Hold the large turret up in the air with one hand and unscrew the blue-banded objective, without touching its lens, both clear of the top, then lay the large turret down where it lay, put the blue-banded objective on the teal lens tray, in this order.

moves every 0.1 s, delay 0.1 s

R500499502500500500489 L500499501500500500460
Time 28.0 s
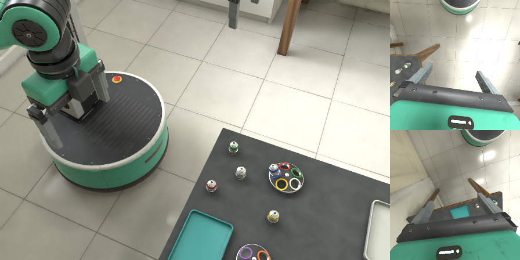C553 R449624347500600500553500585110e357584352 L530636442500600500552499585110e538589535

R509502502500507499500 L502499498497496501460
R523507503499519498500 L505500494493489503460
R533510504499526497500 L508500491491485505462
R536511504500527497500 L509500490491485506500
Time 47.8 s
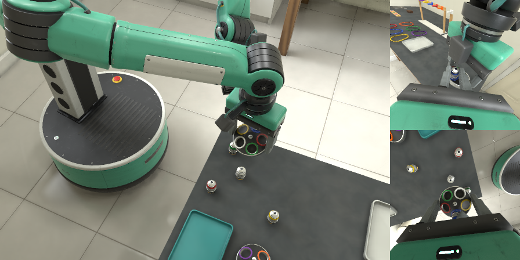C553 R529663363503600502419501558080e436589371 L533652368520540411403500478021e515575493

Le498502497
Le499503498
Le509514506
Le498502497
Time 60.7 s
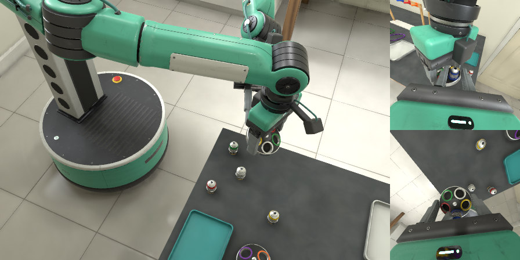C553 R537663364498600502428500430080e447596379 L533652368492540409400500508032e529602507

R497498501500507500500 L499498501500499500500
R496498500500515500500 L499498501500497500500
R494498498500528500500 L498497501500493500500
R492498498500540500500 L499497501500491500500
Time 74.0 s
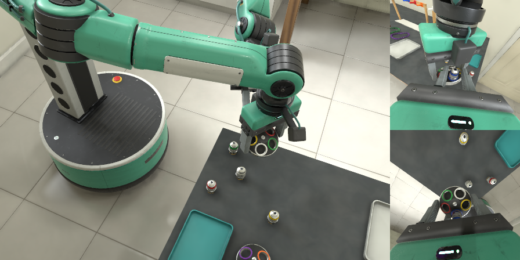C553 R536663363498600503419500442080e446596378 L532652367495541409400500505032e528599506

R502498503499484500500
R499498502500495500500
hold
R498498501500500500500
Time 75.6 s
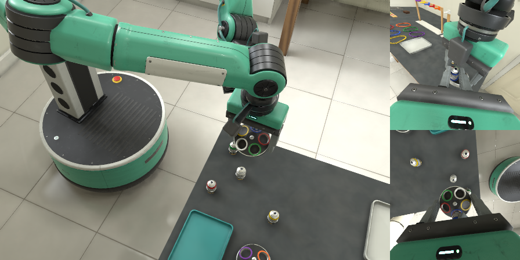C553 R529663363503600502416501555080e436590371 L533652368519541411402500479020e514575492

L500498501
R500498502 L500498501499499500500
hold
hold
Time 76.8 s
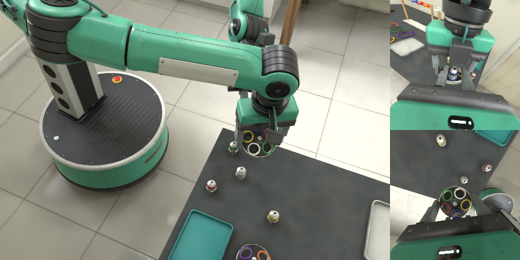C553 R535663363499600504405500470080e444595376 L532652367502541409400500498032e525591503

R506498505500461499500 L499499502499509500500
R504498504499470499500 L500499503500507500500
R501498503499483500500
hold
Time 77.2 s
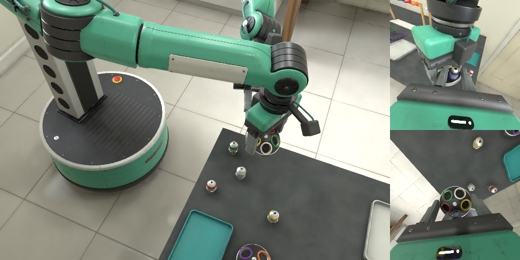C553 R537663364498600502428500431080e447596379 L533652368492541409400500508032e529603507

hold
hold
R498498500500507500500 L498498501499499500483
R496498499500515500500 L498498501499497500500
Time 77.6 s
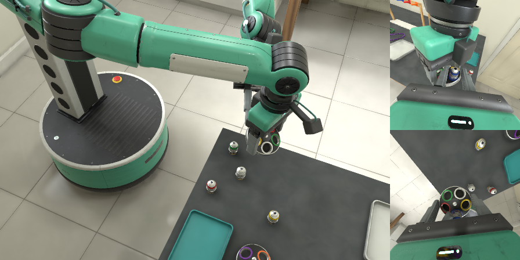C553 R537663364498600502425500434080e447596379 L533652368493540409400499508031e529602507

R494498498500528500500 L499497501500494500500
R491497498500540499500 L498497500500491500500
R490498499500544499500e493494493 L498497500500490500500
R490498501501545500500 L498497501500490500500
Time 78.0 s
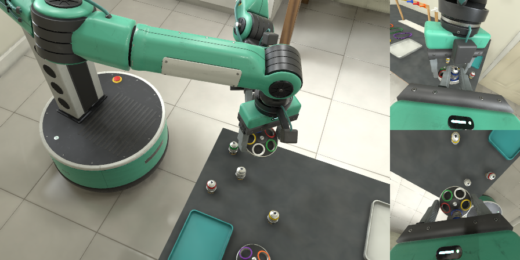C553 R534663362500600503402501482080e442594375 L533652367504540409400499495020e524589502

R491498503500545500500 L499497501500490500500
R491498504500545500500 L500497501500490500500
R492498504500538500500 L499497501500492500500
R494498505500529500500 L499498501500494500500e488493488
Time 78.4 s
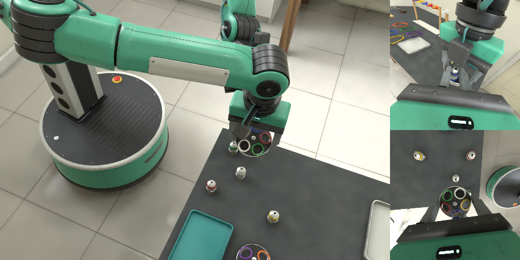C553 R530663363502600503411501546080e437590371 L533652368517541410402500481020e515575493

R497499504500516500500 L500498501500496500500
L500498501
hold
hold
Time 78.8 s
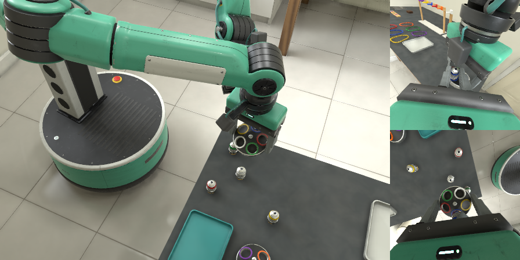C553 R529663363502600502418500558080e436590371 L533652368520541411402500478020e513574491

R500498501500495499500 L499498501499501500512
R502498500500488499500 L499498501499503500500e513516508
R505498500500474500500 L499499501500506501500
R507498499499461500500 L499499502500509501500
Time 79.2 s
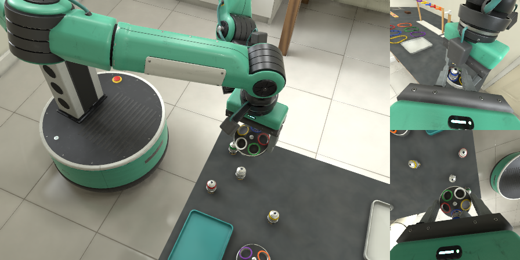C553 R531663363502600503408501539080e438591372 L533652367516541410402500483032e517577494

R508499499499455500500 L499500502499510500500
R509498501500454500500 L499499502499510500500
R509497503500453500500 L498499502500511500500
R507498504499454500500 L498498502500510500500
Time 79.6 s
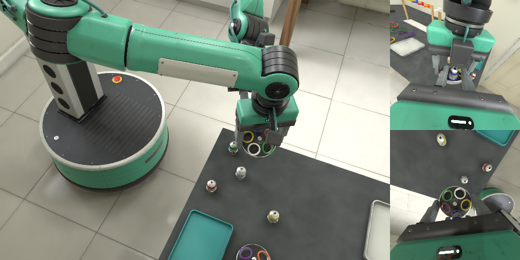C553 R535663363499600504405500469080e444595376 L532652367501541409400500498032e526592503

R506498505499461500500 L498499502500508500500
R504498505500471500500 L499498502499507500500
R501498503500484499500
hold
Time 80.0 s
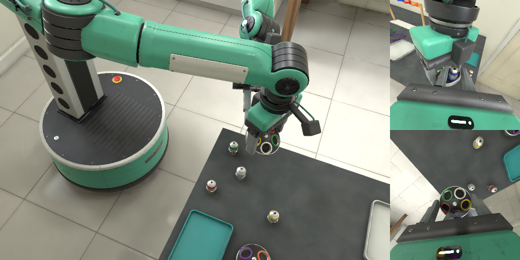C553 R537663364498600503428500431080e446596379 L533652368492540409400500508032e529603507

hold
R499497501500500500500
hold
hold
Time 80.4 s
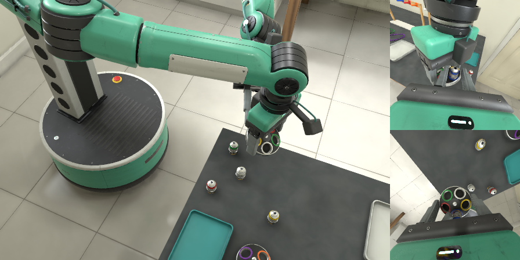C553 R537663364498600503428500430080e447596379 L532652367492540409400500508032e529603507

R497499501500507500500 L499498502500499500483
R496498500500516500500 L499498501500497500500
R494497498500528500500 L498498501500494500500
R491497498500539500500 L498498501500491500500
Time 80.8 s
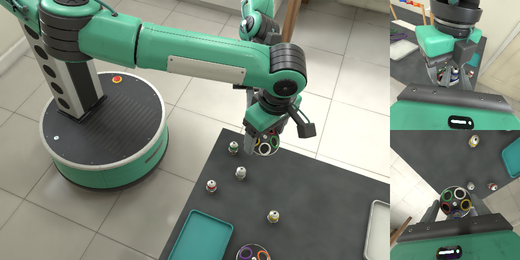C553 R536663363499600503413500450080e445595377 L533652368497540408400499503020e528597506

R490497499500545500500 L498497500500490500500
R490497501500546500500 L498497500500490500500
R491498503500545500500e492493495 L499498501500490500500
R491498504500544500500 L500498501500491500500
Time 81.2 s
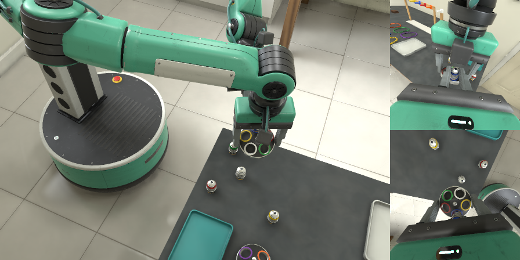C553 R532663362501600503401500517080e439592373 L533652368511540409401500488020e520581497

R492498505500538499500 L499498501500492500500
R494498505501529499500 L500498501500493500500
R497498504501516500500
R499498503500505500500
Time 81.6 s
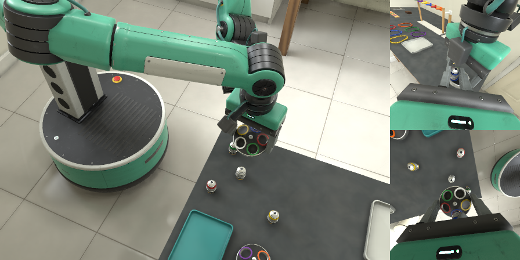C553 R529663363503600503418501558080e436590371 L533652368520541411402500479020e513574492

hold
hold
R500498501500494500500 L499498501500501500512
R502498501500487500500 L499499501500502500500e510514506
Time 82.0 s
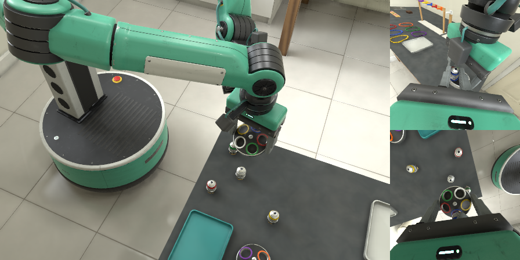C553 R530663363502600503417500555080e436590371 L533651368519541411402500479031e513574492

R504498500500474500500 L499500501500505500500e518523513
R507498499499461500500 L499499502499509500500e522528518
R509498499499455499500 L499499502499510501500
R509498501500454500500 L498499502500510500500
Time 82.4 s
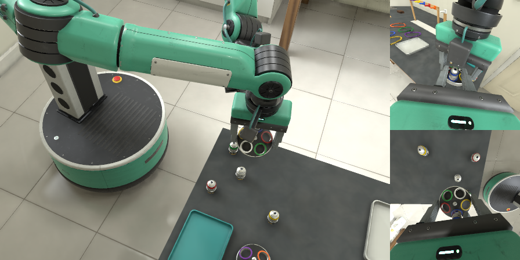C553 R533663363501600503400501505080e440593374 L533652367509540409400499490032e521583499

R508498502500453500500 L498499502500511500500
R507498504499455500500 L499498502500510500500
R506497505499461499500 L500499502500508500500
R504498505500470500500 L498498502499507500500
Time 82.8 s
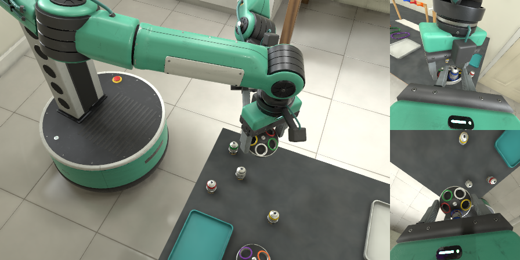C553 R536663363498600503419500442080e445595378 L533652367496541409400500505032e528598506

R501498503500484500500
hold
L498498501
R499498501500500500500
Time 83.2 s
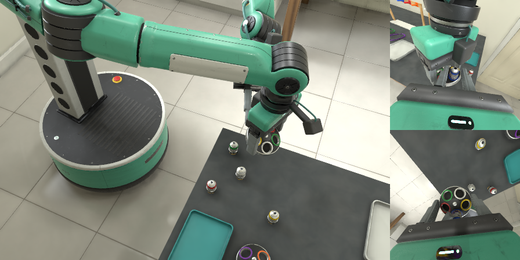C553 R537663364498600503428500431080e446596379 L532652368493540409400500508032e529603507

hold
hold
R497498501500506500500 L499498501500499500483
R495498499500515500500 L499498501500497500500
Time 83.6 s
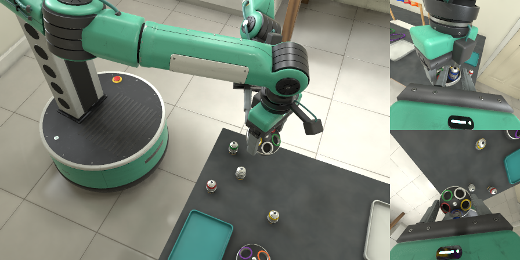C553 R537663364498600503426500433080e446596379 L533652368493540409400500507029e529602507

R493497498500529500500 L498497500500494500500
R491497497500540500500 L498497501500491500500
R490497499500545500500 L498497501500490500500
R490498500500545500500e493495494 L499498501500490500500
